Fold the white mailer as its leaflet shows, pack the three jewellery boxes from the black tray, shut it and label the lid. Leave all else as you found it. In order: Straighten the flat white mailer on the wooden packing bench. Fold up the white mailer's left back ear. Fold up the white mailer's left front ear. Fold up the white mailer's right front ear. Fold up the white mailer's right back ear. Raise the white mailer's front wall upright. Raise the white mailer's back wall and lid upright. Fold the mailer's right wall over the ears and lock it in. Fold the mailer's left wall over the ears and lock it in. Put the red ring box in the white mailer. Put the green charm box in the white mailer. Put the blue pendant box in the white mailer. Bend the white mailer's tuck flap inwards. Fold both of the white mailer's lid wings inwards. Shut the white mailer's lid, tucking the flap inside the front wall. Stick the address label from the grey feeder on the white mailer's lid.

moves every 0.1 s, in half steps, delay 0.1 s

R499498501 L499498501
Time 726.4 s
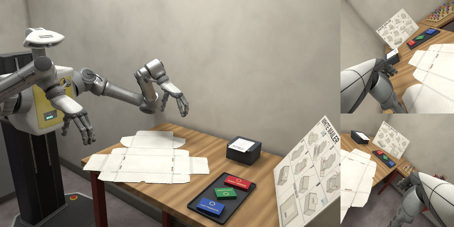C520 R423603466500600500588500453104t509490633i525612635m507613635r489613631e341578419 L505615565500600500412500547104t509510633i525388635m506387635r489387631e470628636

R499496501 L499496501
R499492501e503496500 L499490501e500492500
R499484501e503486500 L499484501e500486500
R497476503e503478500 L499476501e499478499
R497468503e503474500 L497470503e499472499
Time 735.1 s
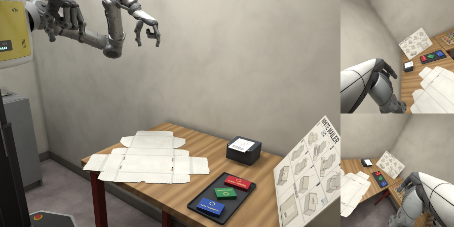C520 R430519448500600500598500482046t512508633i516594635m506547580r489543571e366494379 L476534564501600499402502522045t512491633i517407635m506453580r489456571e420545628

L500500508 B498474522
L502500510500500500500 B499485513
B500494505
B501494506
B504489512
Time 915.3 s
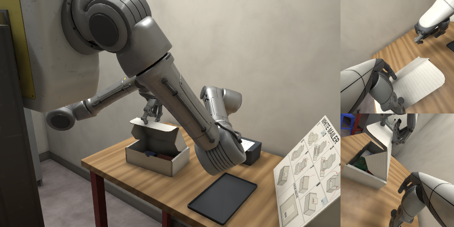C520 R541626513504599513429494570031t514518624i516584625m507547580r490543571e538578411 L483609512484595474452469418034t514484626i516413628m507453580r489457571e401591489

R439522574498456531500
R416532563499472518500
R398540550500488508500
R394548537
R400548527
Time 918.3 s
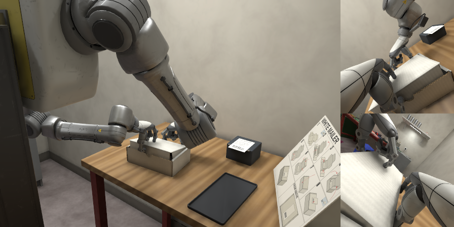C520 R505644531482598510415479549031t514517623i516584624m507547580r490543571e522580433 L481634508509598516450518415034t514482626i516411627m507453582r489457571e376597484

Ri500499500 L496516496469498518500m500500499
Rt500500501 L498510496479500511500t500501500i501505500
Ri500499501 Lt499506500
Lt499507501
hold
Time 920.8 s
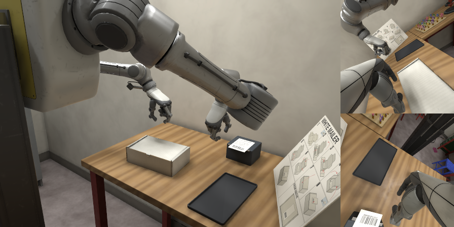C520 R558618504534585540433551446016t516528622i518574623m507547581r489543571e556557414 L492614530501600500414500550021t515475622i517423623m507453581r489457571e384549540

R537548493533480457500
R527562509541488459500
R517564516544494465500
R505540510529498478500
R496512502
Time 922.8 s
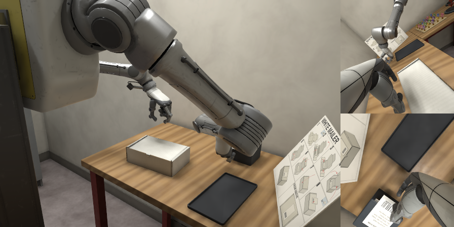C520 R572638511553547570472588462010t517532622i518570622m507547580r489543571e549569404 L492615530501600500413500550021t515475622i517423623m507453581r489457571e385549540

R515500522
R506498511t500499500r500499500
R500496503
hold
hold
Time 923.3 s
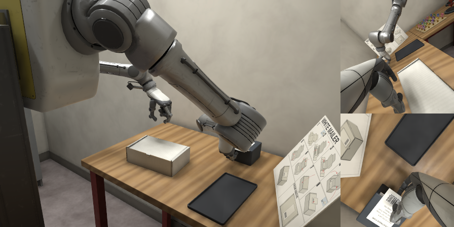C520 R576639516554547570472588462012t516531622i518571623m507547581r489543571e547569409 L492614530501600500413500550021t515475622i517423623m507453581r489457571e385549540

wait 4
Rt500503500i500497500
Rt501504500i500495500
hold
Rt501504500i501495500
Rt501504500i501495500
Ri500495500
Rt500504500i500495500
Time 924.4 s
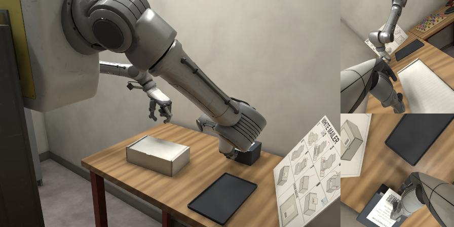C520 R576639515554547570472588462003t517536622i519564624m507547581r489543571e547569409 L492614530501600500413500550021t515475622i517423623m507453581r489457571e385549540

Rt500504500i500495500
Rt501504501i501495500
Rt500499501i500498500
Rt500503499i501497498m500500499r500500499
R499498499t500504498i501496497m500500497r500501497
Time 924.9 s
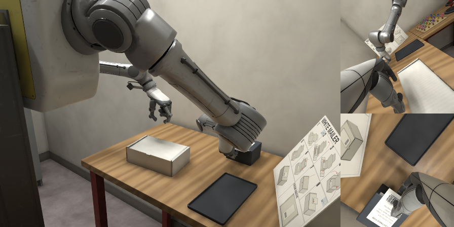C520 R576639515554547570472588463000t518540623i519558624m507547581r489543571e547569409 L492614530501600500413500550021t515475622i517423623m507453581r489457571e385549540

Rt501507498i501493497m500500496r500500497
Rt501507498r500500497
Rt501508497m500500497r500500497
Rt501509497i501494497m500500497
Rt501510496i501494496m500500497r500501498
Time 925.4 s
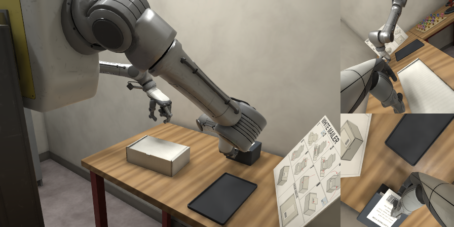C520 R576638515554547570472588463000t518540623i520556623m507547576r489543567e548569409 L492614530501600500413500550021t515475622i517423623m507453581r489457571e385549540

R497492497t501511496i501493496m500500497r500501498
R497478497t501512496r500501498
R494462495t501513495i501492496m500501498r500501498
R493444493t501512495i502491495m500501498r500501498
R488434492t501512495i502490495
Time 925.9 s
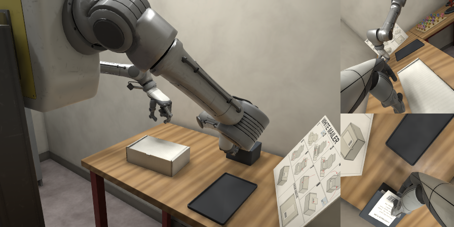C520 R576634515554547570471588462000t518543622i520555623m507547572r489545564e549567408 L492615530501600500413500550021t515475622i517423623m507453581r489457571e385549540

R484432493503500500500t501513495i502489494m500500498r500501498
R464442494t501513494
R436458492504500501500t501514494i501488493m500500498
R415474491506500503500t501514494r500500499
R405484490507498501500t501514494e476532494
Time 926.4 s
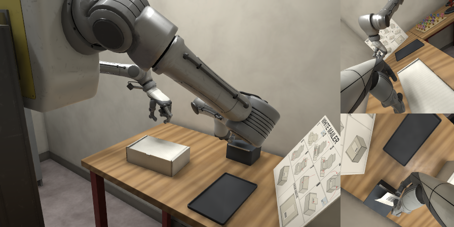C520 R565618513553546571471589465000t519544622i522554623m507548569r489546561e552565403 L492615530501600500413500550021t515475622i517423623m507453581r489457571e385549540

R401490492507498501500t501514494m500501499
R401492492509500503500t501514494
R398496492509500503500t501514494
R401498492507498501500
R401502492506496503500
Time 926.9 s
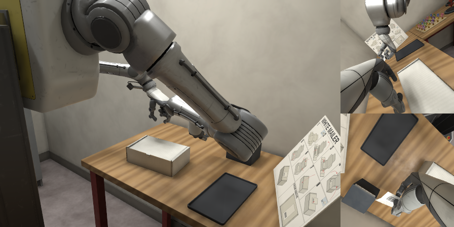C520 R538616511551541575469591471000t519544622i521554623m507549568r489546561e543574402 L492614530501600500413500550021t515475622i517423623m507453581r489457571e385549540

R402504493507496504500e455538507
R402508493506496505500
R401512492504494504500
R402512493507494504500
R404514492507494504500
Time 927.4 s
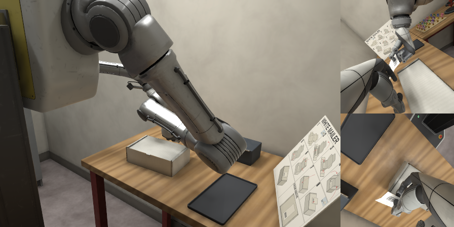C520 R511618510547539579467591475000t519544622i521554623m507549568r489546561e531584404 L492614530501600500413500550021t515475622i517423623m507453581r489457571e385549540

R409518491504494504500
R416522493504494504500e452528504
R439530495e460522498
R473536497501498501500e480510495
R494530497e494504495
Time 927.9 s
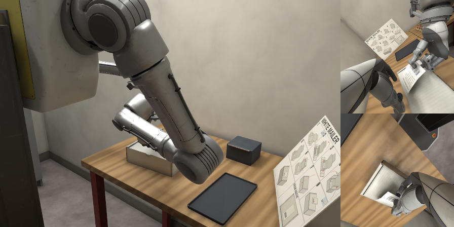C520 R491624508543537583466591477000t519544622i521554623m507549568r489546561e521590404 L491614530501600500413500550021t515475622i517423623m507453581r489457571e385549540

R500514497
R500502497
hold
hold
hold
hold
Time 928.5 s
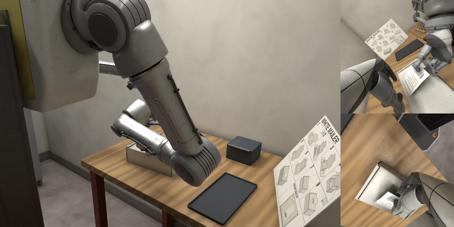C520 R490628508542537583465591477000t519544622i521554623m507549568r489546561e520591403 L491614530501600500413501550021t515475622i517423623m507453581r489457571e385549540

R501500499
hold
hold
hold
R498504496494498503500 L515528484500502500500
R497510494489498506500 L532558472
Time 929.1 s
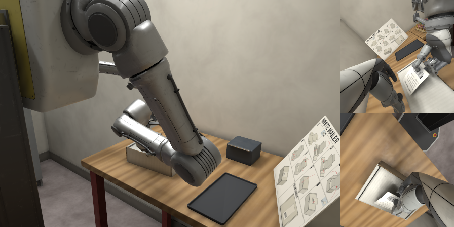C520 R490628508542538583465591476000t519544622i521554623m507549568r489546561e520591403 L492615530501600500413501550021t515475622i517423623m507453581r489457571e385549540

R500512494485498508500 L537572469500502500500
R498512493485496508500 L533570471
R496510493483496509500 L519564477
R496508496482498508500 L505556486
R496504496487498505500 L497540492
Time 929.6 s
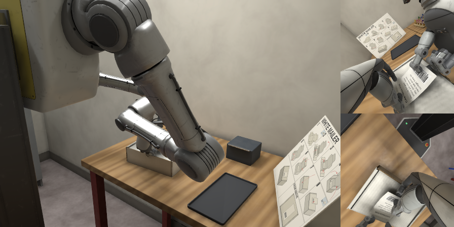C520 R489633507536552577460583462000t519544622i521554623m507549568r489546561e522589406 L500634523500600499414500551021t515475622i517423623m507453581r489457571e395558533

R497500497 L496522496
L499508499
L496506499
Lt500500501
Lt500498500i500501500m500500499
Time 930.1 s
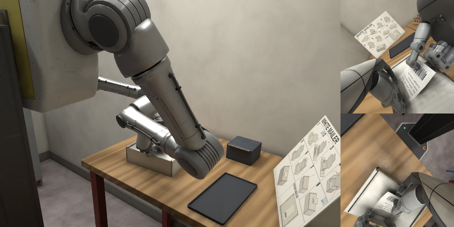C520 R489633506535556576459581459000t519544622i521555623m507549568r489546561e523589408 L500638522501600500414501551021t515475621i517423623m507453581r489457571e396561530

Rt502511495i500491495 Lt500495500i500504500m500500497r500499498
Rt501504499i500497499 Lt500492499i501507499m500500496r500500497
Rt500500499i501500500 Lt500493499i501507499r500500497
Rt500499500i501501500 Lt500497500i501503500m500500497r500500497
Lt499501501i500499501m500500497r500500497
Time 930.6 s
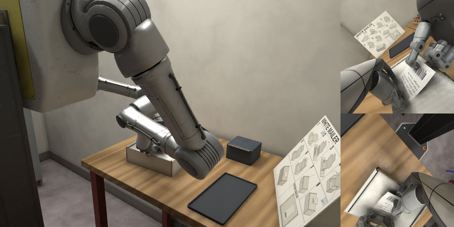C520 R489633506535556576459581459000t518542622i521555623m507549568r489546561e523589408 L500638522501600500414501551011t517469620i518430621m507453576r489456567e396561530

Rt500499500i500501500 Lt499503501i499497501m500500497r500500497
Rt499497500i500503500 Lt499504501m500500497r500499498
Rt499493500i500509500m500499504r500499503 Li499496502m500500499
Ri499512500m500498507r500499506 Lt499505501i499496502m500500501r500499501
Rt500497500i498512500m499498508r500499506 Lm500500503r500500503
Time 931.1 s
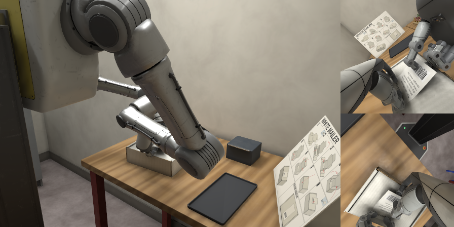C520 R489633507535556576459581459000t517537622i521560623m507548570r489545562e523589408 L500638522501600500414501551012t516470621i518429621m507453573r489456564e396561530

Ri497511501m499500507r500499506 Li499496502m500500503
Ri497510501m500500505r500498505 Lm500500503r500501503
Ri497509502 Li499495502
Ri497509502m500500502 Lm500500502
Lt499503501r500500501
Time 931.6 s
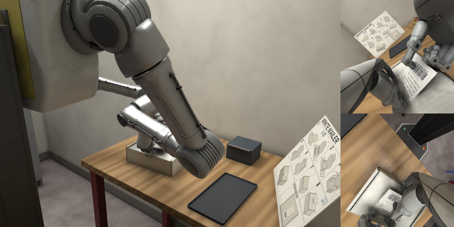C520 R490632506534556575459581458004t517536622i519565622m507547579r489543571e523588409 L500638522501600500414501551015t516472621i518428622m507453577r489456569e396561530

Ri497509502
Ri497509503 Lm500500501
L499504499
R494504497i497509503 Lr500500501
R493504496
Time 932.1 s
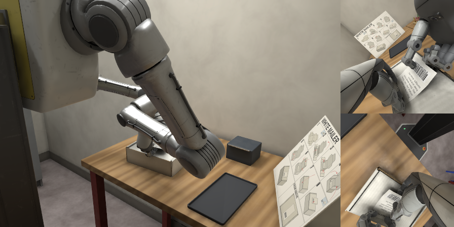C520 R490632506534556575459581458004t517536622i518566624m507547580r489543571e523588409 L500638522501600500414501551016t516473621i518428622m507453578r489456569e396561530

R493504496
R493504493
hold
R494504492
R493504490
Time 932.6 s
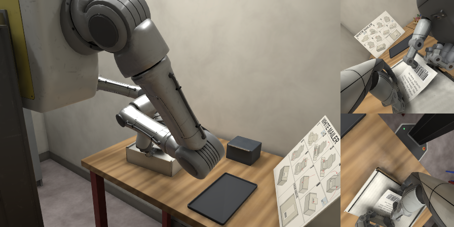C520 R489632506534556575459581458005t517536622i518566624m507547580r489543571e523588408 L500638522501600500414501551016t516472621i518428622m507453578r489456570e396561530

R494504489
R493504487
R493504487
R493504487i498507501
R491504486
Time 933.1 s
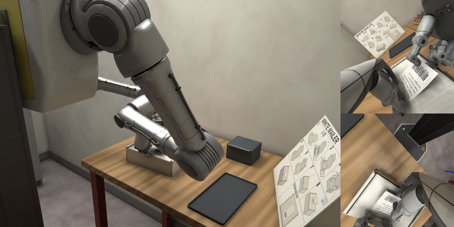C520 R487632504534556576459581459005t517536622i518567624m507547580r489543571e523589407 L500638522501600500414501551016t516472621i518428622m507453578r489456570e396561530

R490504482
R486502474
R479496461i498504501e488510472
R476488453500502500500i500496500e485510467
R490478444498508496500i501494499
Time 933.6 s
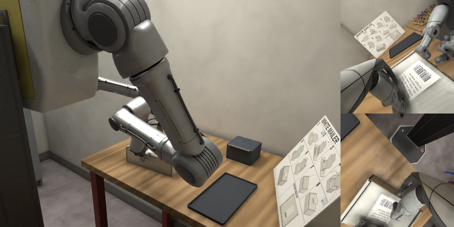C520 R483632497534556575458581459008t517536622i517573625m507547580r489543571e521590402 L500638522501600500414501551016t516473621i518427622m507453578r489456570e396561530

R512470440498516493500i501494499
R536466444495524490500
R556462449494530489500i500498499
R564462453494532489500
R565462454493534487500e501502482
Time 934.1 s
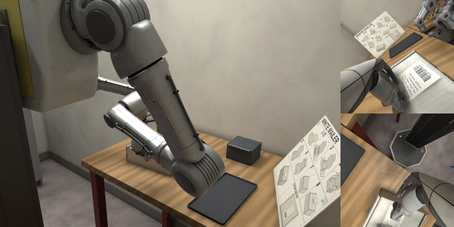C520 R492623481552555565457583464005t517536622i518566624m507547580r489543571e521591393 L500638522501600500414501551016t516473621i518427622m507453578r489456570e396561530

R567460456493534487500e498502484
R560464457493530487500
R536478473497520492500
R514492491
hold
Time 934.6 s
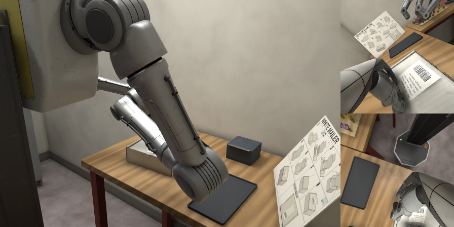C520 R507615471570553548456585470004t517536622i518566624m507547580r489543571e522591388 L500638522501600500414501551016t516473621i518427622m507453578r489456570e396561530

hold
hold
hold
Rt499496500i499503500 L497492497
Rt499493500i499507500 L493482493
Rt498490500i499509500 L478480465t500502501i500498501m500500502r500500501
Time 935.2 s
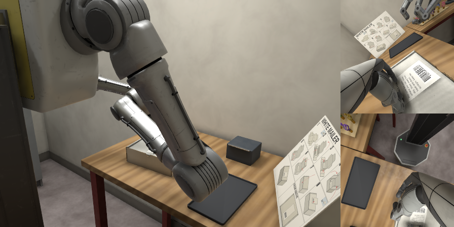C520 R507615471570553548456585471006t517535622i518567624m507547580r489543571e522591388 L500638522501600500414501551018t516474621i517425623m507453578r489456570e396561530

Rt499490500i499509500 L464484439i500499500
L470496453
hold
hold
hold
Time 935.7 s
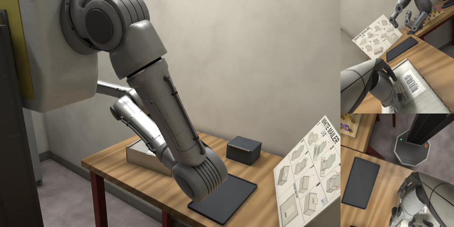C520 R507615471570553548456585471024t515523622i517578624m507547580r489543571e522591388 L494635513501600500414501551021t515475622i517423623m507453580r489456571e389563530

hold
hold
L497506497
R496498496 L497514497
L499516499
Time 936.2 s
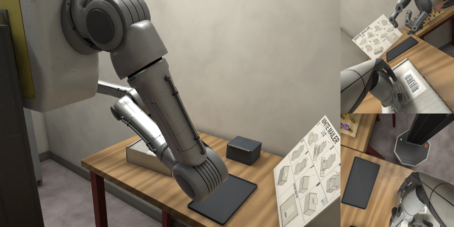C520 R507615471570553548456585471024t515523622i517578624m507547580r489543571e522591388 L494636513501600500414501551021t515475622i517423623m507453580r489456571e389563530

L499512499
L499506499
hold
L497494500t500499500
L494482495
